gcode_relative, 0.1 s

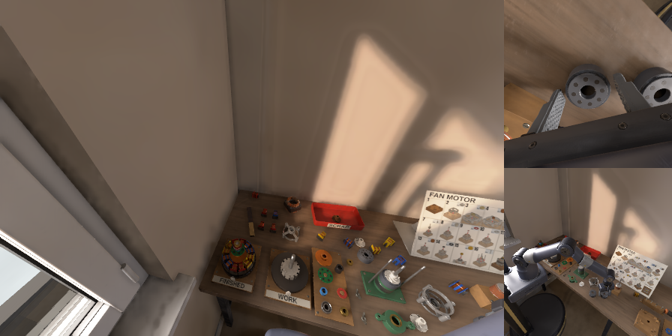R 391 -522 26, 1 0 -100, -84 54 0, 70. Base. Camera 24 178 764, 77 24 -59, 30 -95 0

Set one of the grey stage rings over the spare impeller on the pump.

G91 G1 X0.2 Y0.2 Z-0.4 A0.0 B0.0 C0.0 S29.9
